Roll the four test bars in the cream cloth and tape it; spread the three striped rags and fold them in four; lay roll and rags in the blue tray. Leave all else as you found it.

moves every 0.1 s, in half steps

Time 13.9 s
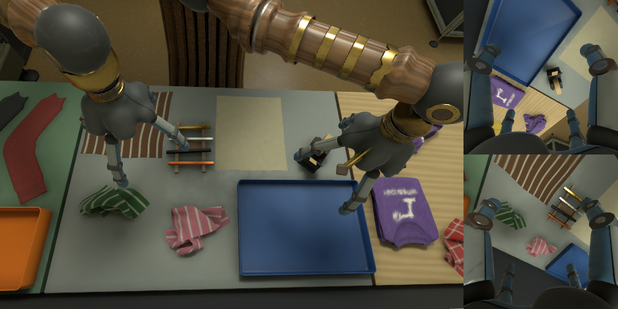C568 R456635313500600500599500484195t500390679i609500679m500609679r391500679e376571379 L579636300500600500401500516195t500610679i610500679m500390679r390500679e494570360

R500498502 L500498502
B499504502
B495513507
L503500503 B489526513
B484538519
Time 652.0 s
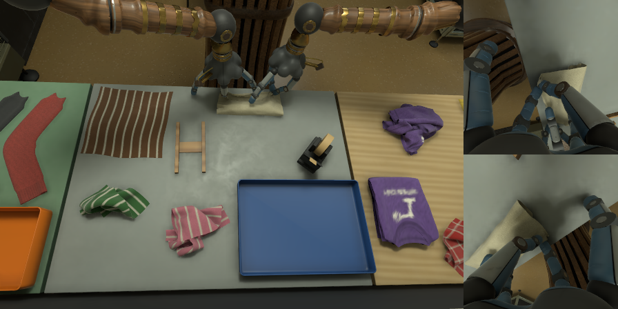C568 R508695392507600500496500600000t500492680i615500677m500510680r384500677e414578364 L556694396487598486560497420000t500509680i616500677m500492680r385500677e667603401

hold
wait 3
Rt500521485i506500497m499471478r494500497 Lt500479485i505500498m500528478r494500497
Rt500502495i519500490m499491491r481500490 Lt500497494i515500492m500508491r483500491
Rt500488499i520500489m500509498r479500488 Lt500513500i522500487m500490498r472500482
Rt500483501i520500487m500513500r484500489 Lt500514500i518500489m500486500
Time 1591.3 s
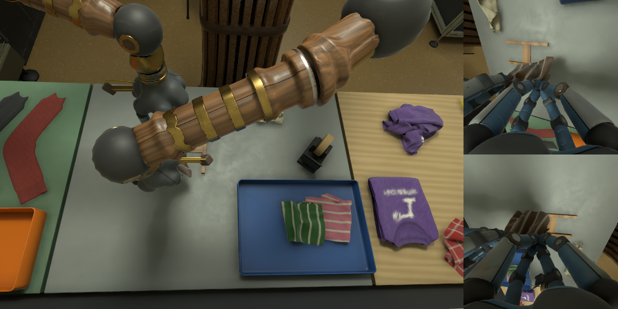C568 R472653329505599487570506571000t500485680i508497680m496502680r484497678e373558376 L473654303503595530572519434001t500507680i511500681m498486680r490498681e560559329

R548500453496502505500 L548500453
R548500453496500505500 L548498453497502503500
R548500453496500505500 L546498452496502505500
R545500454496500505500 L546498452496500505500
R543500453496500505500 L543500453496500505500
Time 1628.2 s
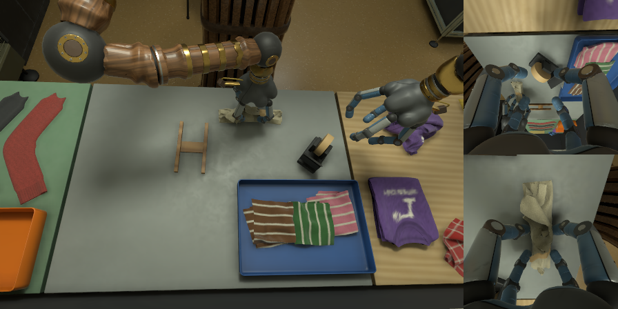C568 R532690369501600500571499570068t500456678i543500679m500544679r457500678e434597339 L609654337468595499567522429079t500550679i550500679m500451679r450500679e698549410

L469522580501500513500e510532554
L468524578502500512500
L470526572500500511500
L473524565501502509500
L476522557501502509500
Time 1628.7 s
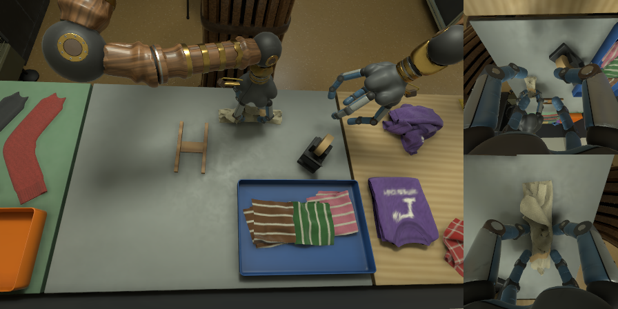C568 R532690369501600500571499570068t500456678i543500679m500544679r457500678e434597339 L600662358457590499564530429079t500550679i550500679m500451679r450500679e700558425

L481518546501500507500
L485514535500500504500
L492506520501500503500
hold
L497498501500500500500
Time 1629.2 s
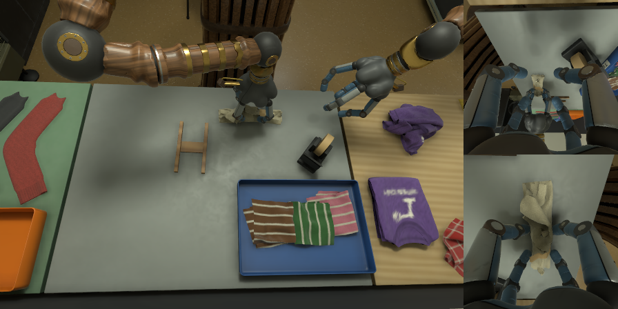C568 R532690369501600500571499570068t500456678i543500679m500544679r457500678e434597339 L597665366453588500562533429079t500550679i550500679m500451679r450500679e700562431

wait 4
L499500502
hold
hold
hold
R495498502t500494500i507500500m500506500r494500500
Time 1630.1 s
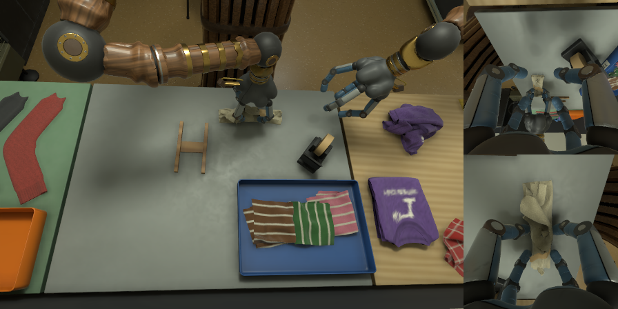C568 R532690369501600500571499570068t500456678i543500679m500544679r456500678e434597339 L597665366453588499562533429079t500550679i550500679m500451679r450500679e700562431

R493498501t500488500i512500500m500512500r488500500
R492500503t500486500i515500500m500515500r485500500
R492500503
R492500503
R491498501
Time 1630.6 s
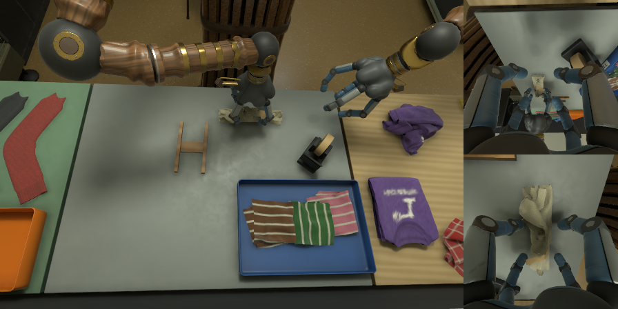C568 R531690369501600500571499570098t500441678i559500679m500559679r441500679e433597340 L597665366453588499562533429079t500550679i550500679m500451679r450500679e700562431

R491498501
R492500503
R492500503
hold
hold
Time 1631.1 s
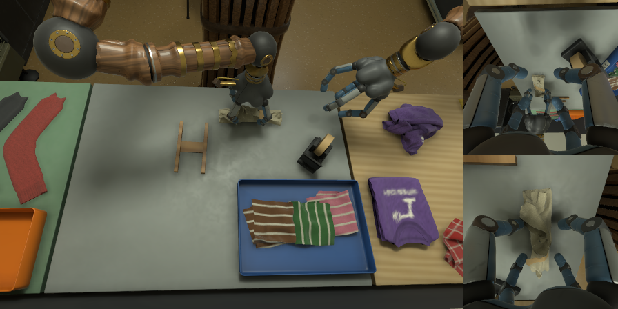C568 R529690369501600500571499570099t500441678i559500679m500560679r441500679e431596340 L597665366453588499562533429079t500550679i550500679m500451679r450500679e700562431

hold
L492502503504496502500t500494500i494500500m500506500r505500500
L487506505505492504500t500488500i489500500m500511500r511500500
L480510507508488506500t500487500i488500500m500512500r511500500
L476512510510484506500t500487500i488500500m500513500r512500500
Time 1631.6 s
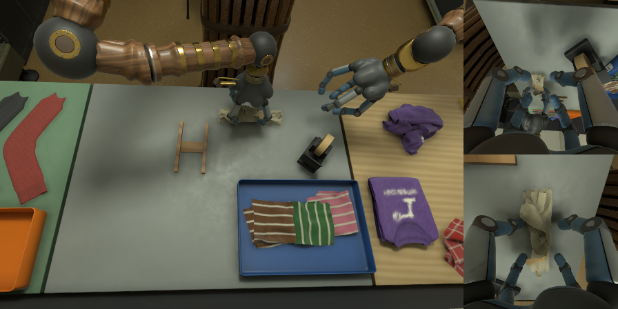C568 R529690369501600500571499570099t500441678i559500679m500560679r441500679e431596340 L594667367450587501566539436056t500537679i539500679m500461679r460500679e700565431

L472512510512482507500t500487500i488500500m500513500r512500500
L469514511511480509500t500487500i488500500m500513500r512500500
L468516510513480510500t500487500i487500500m500513500r512500500
L465516511515478511500t500487500i487500500m500514500r512500500
L464516509515476511500t500494499i487500499m500509499r513500499
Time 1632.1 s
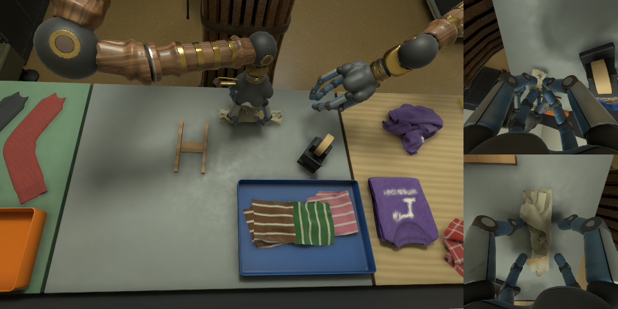C568 R529690369501600500571499570099t500441678i559500679m500560679r441500679e431596340 L585671369442582501573552455017t500517680i521500680m500480680r477500679e698575433

L464516509515476511500t500495499i493500499m500507499r506500499
L465516507515478511500i495500499m500504499r506500499
L463514506515480511500t500498499i497500498m500504498r503500498
L462514504511484509500t500492496i488500494m500512493r511500494
L462514504510488508500t500501500i500501500m500501500r500499500
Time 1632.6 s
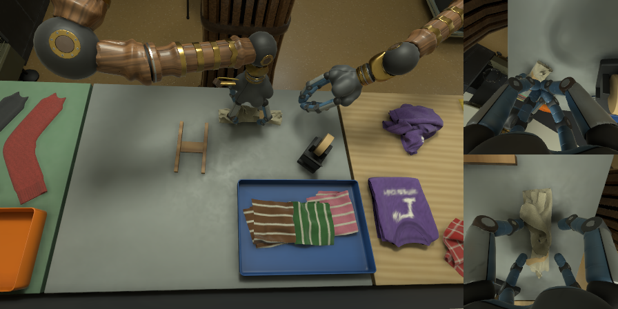C568 R529690369501600500571499570099t500441678i559500679m500560679r441500679e431596340 L575676370435576500574564477003t500511677i512500677m500489677r487500676e695586435

L460514503509490510500t500496498i494500497m500506497r505500498
L455514503507490509500t500499500i499500500m500501500r500500501
L455516503508492508500t500497498i495500497m500505497r504500498
L455516503510492508500t500499500i498500500m500501500r501500500
L456514501510490508500t500502502i501500502m500498502r499500502
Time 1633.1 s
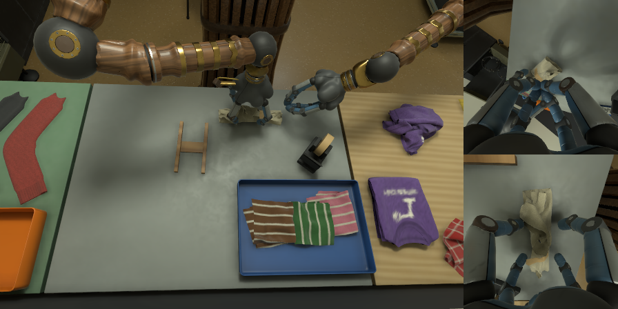C568 R529690369501600500571499570099t500441678i559500679m500560679r441500679e431596340 L564680370428570501569571489004t500512678i513500678m500488678r487500677e690597434

L458512502510490508500t500500501i499500500m500501500r500499500
L462512504509490510500t500501501i501500501m500499501r500500501
L466512503509490510500m500499500
L469510502507492505500t500501500i501500500
L470510500
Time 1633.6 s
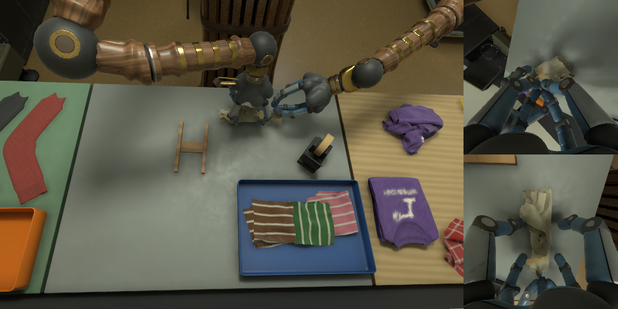C568 R529690369501600500571499570099t500441678i559500679m500560679r441500679e431596340 L554683370423564500564577500008t500514679i514500679m500487679r486500679e685607434

L471510501500500500500
L471508501
L473508502
L477506503
L483504504
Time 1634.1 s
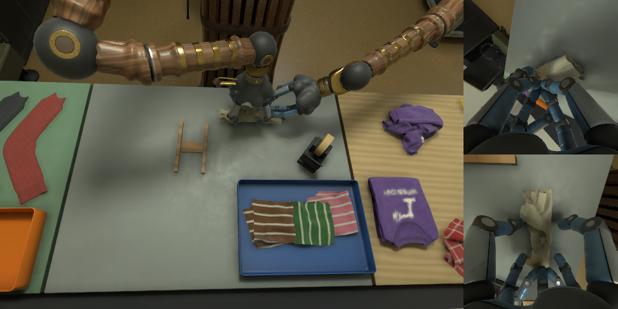C568 R529690369501600500571499570099t500441678i559500679m500560679r441500679e431596340 L547686370423564500564577500008t500514679i514500679m500486679r486500679e682612430

L488502502
hold
L496500500
hold
hold
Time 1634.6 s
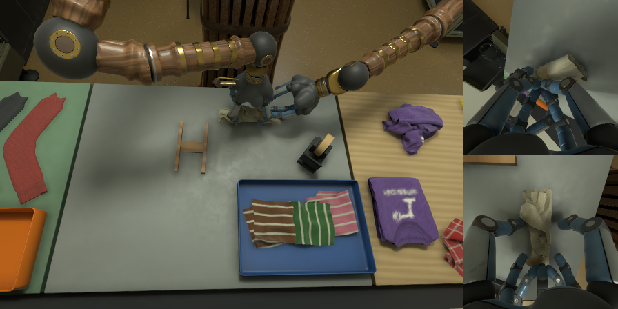C568 R529690369501600500571499570099t500441678i559500679m500560679r441500679e431596340 L546686370423564500564577500008t500514679i514500679m500486679r486500679e681613430

L494504500
L489510500
L487512499
L492512499
L494512500
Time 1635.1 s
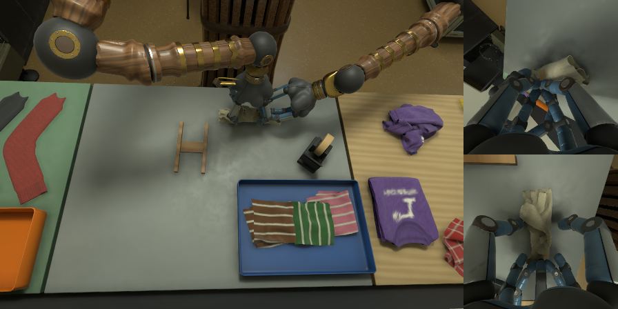C568 R529690369501600500571499570099t500441678i559500679m500560679r441500679e431596340 L544689369423564500564577500007t500513678i514500679m500486679r486500679e680615428

L495508502
L497506503
hold
Lt500504502
hold
Lt500505503
R496498500 Lt500506503
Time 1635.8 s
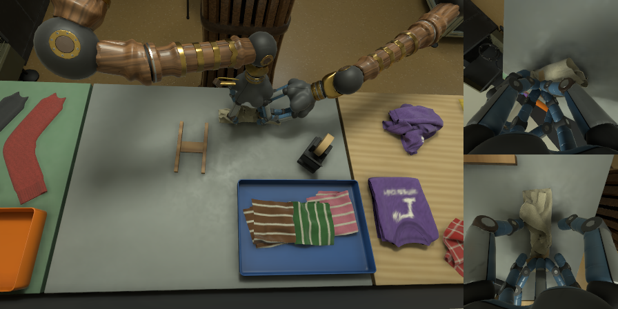C568 R529690369501600500571499570099t500441678i559500679m500560679r441500679e431596340 L544690369423564500564577500005t500511677i514500679m500486679r486500679e679616428

R492498499 Lt500507503
R488496497
R484496498 Lt500508504
R482496497
R481498499 Lt500508504
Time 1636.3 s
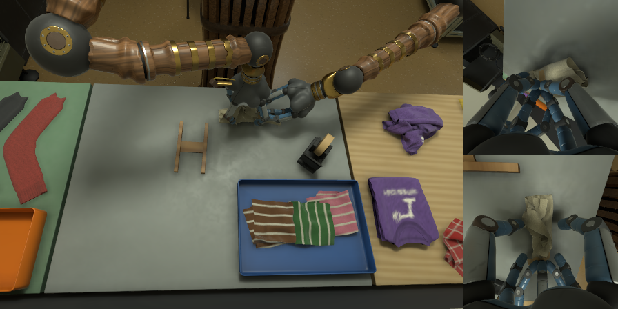C568 R526690368501600500571499570099t500441678i559500679m500560679r441500679e428595341 L544690369423564500564577500006t500512677i514500679m500486679r486500679e679616428

R481498499 Lt500509504
R478496500 Lt500509505
R485496500
Lt500510505
hold
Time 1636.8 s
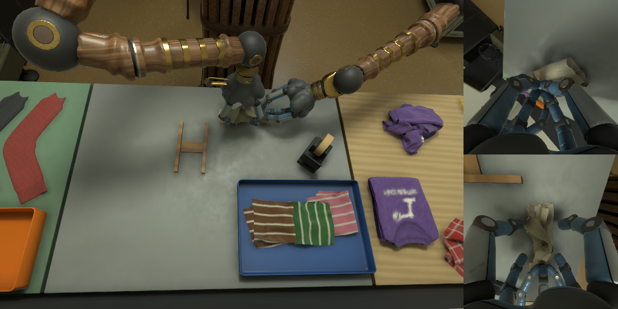C568 R522689368501600500571499570099t500441678i559500679m500560679r441500679e424593342 L544690369423564500564577500006t500512678i514500679m500486679r486500679e679616428

Lt500511505
hold
R493498501 L496500498499500497500
R488496502 L497496492500500494500t500512505
R487494501 L497498486500500494500
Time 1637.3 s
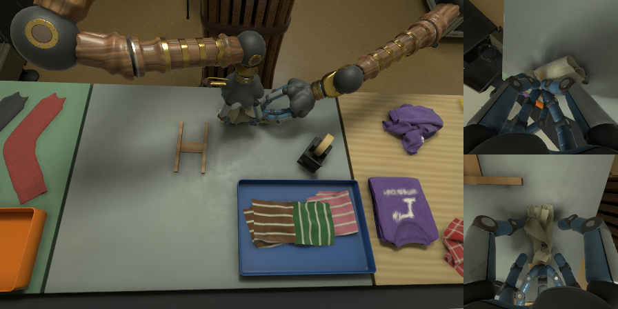C568 R521689368501600500571499570099t500441678i559500679m500560679r441500679e423593342 L544689369425566500566575500008t500514679i514500679m500486679r486500679e679616427

R486494503 L496500483499500493500
R488496504 L498504484499500491500
R488496504 L497504486501500492500t500507503
R488494504 L497506486500500494500t500499500
R486494503 L499506487499500493500t500494497
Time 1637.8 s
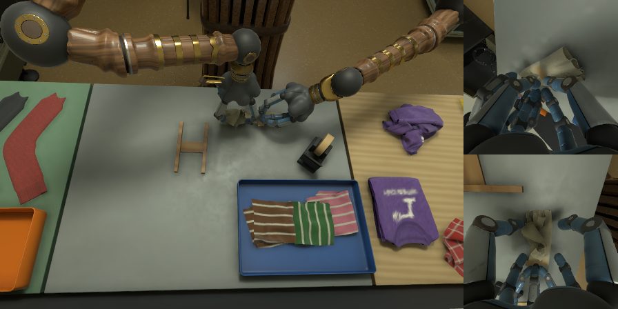C568 R518688368501600500571499570099t500441678i559500679m500560679r441500679e420591343 L544690364429570500570571500016t500522682i514500679m500486679r486500679e677617422

R487496501 L499508487499500493500t500493497
R488498502 L498510488499500493500
R492500503 L498510490499500493500t500497499
L498510490499498491500
R498500504 L499510491
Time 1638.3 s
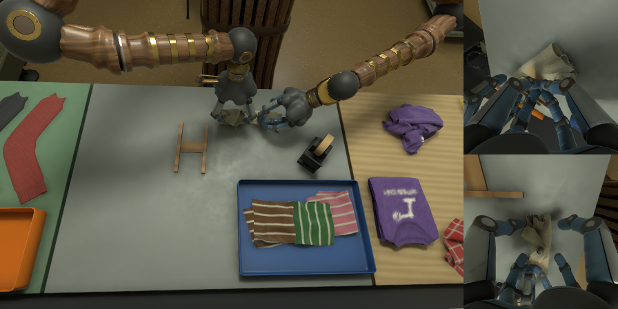C568 R516687368501600500571499570099t500441678i559500679m500560679r441500679e418590343 L544693361434575500575566500006t500512678i514500679m500486679r486500679e675619417

L499510491
Lt500502501
R498498504 L497504501t500502501
hold
Lt500503501
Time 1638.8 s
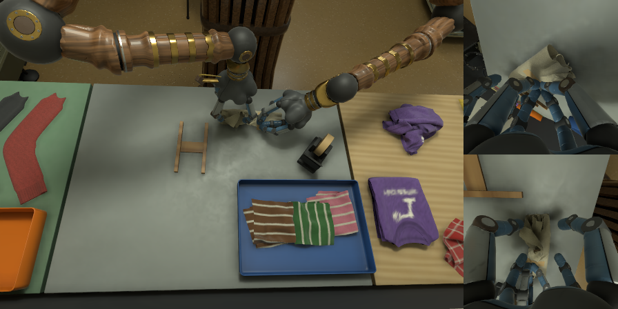C568 R516687369501600500571499570099t500441678i559500679m500560679r441500679e418590343 L544694359434576499576566500006t500512678i514499678m500486679r486500679e674620416

R499500502
Li500502501
hold
L499498502t500503502
L501494503
L502488501i500502500
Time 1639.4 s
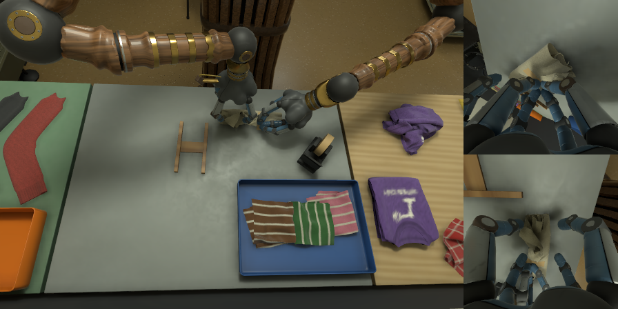C568 R516688369501600500571499570099t500441678i559500679m500560679r441500679e418590343 L544694359435576499576565500008t500514679i514500679m500486679r486500679e675619416

L503482499t500502501
L509478499t500501500i500499500
L515476500t500499499e513488501
Re505494493 L523472501t500498499i500499500e517482505
L530468500e521474507
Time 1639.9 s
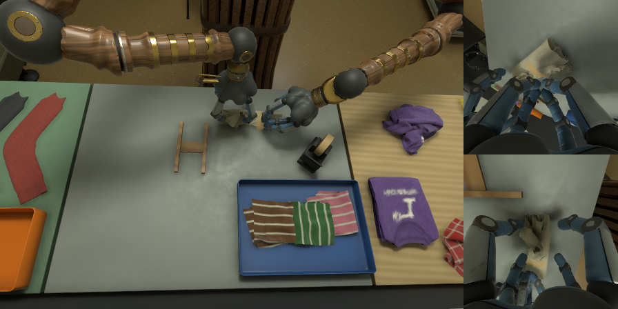C568 R516688369501600500571499570099t500441678i559500679m500560679r441500679e418590343 L548688359435576499576565500009t500515679i514500679m500486679r486500679e678616417

L535468499e524468510
L537470500e524466510
L539470499501502498500e524464510
L544468499500502496500e523462507
L544468499500500496500e525460508
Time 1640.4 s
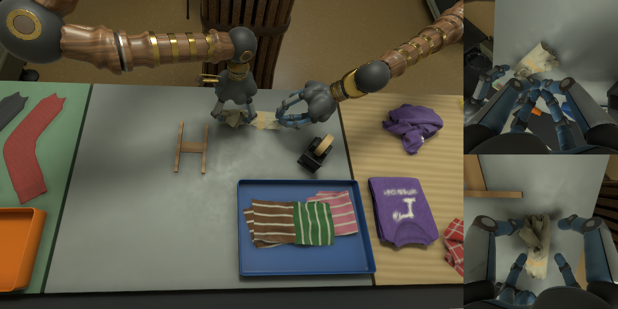C568 R516687369501600500571499570099t500441678i559500679m500560679r441500679e419590343 L559679358436577499577564499008t500514679i514500679m500486679r486500679e685606421

L544468499500500496500e525460508
L539474499502500496500e518466508
L530478502502500496500
L517488501
L506496502
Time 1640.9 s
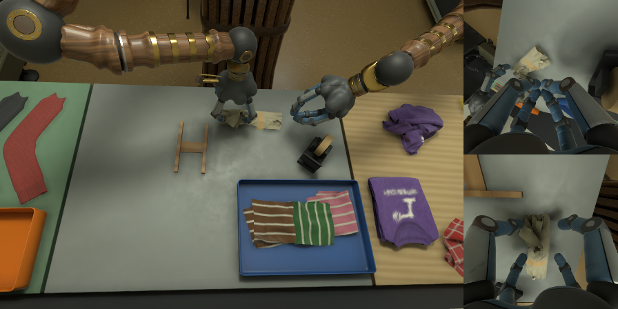C568 R516687369501600500571499570099t500441678i559500679m500560679r441500679e418590343 L569673357438579499579562500008t500514679i514500679m500486679r486500679e690598424

hold
hold
R504496502t500495500i505500500m500505500r495500500
R511494500t500489500i510500500m500510500r490500500
R516494498500502500500t500485500i515500500m500515500r485500500
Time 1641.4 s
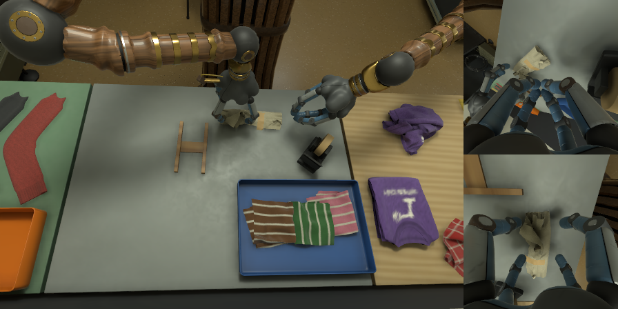C568 R518687369501600500571499570113t500433679i566500679m500566679r434500679e420590342 L569673357438579500579562500008t500514679i514500679m500486679r486500679e690598424

R518494499500504500500t500485500i516500500m500516500r484500500
R518494499500504500500
R518494499500504500500
R518494499500504500500
R518498499498504499500
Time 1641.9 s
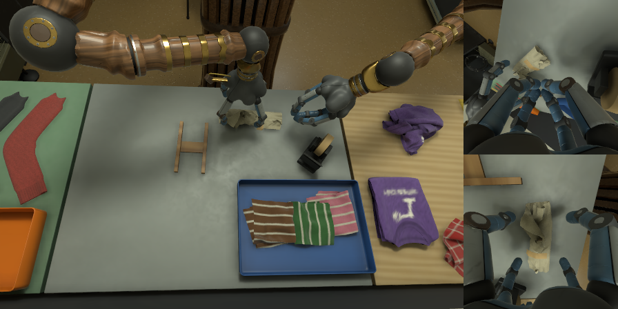C568 R523685368501600500574499567139t500421679i579500679m500579679r421500679e424592340 L569673357438579500579562500008t500514679i514500679m500486679r486500679e690598424

R515502500
R513504499
R512510498500500500500
R509514499
R506516500
